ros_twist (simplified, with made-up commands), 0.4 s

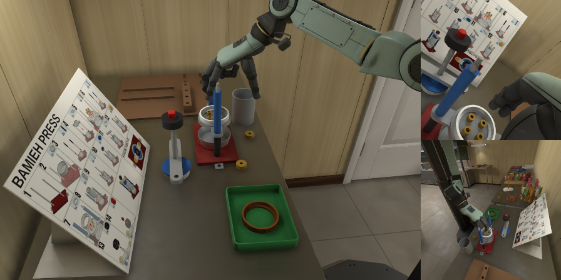R 543 -247 953, 0 -1 -100, 100 10 0, 114, tips 20 -11 148, 31 123 150, 8 122 150, -13 49 79. Camera 484 564 1408, 12 -79 -61, -99 -14 -1

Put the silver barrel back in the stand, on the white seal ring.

twist: {linear: {x: -0.102, y: -0.131, z: -0.017}, angular: {x: 0.00, y: -0.01, z: 0.21}}
gripper: {position: 0.113}
thumb: {thumb_x: 0.000, thumb_y: 0.003, thumb_z: 0.000}
index: {index_x: 0.000, index_y: 0.000, index_z: 0.000}
middle: {middle_x: 0.000, middle_y: 0.000, middle_z: 0.000}
ring: {ring_x: 0.000, ring_y: 0.000, ring_z: 0.000}
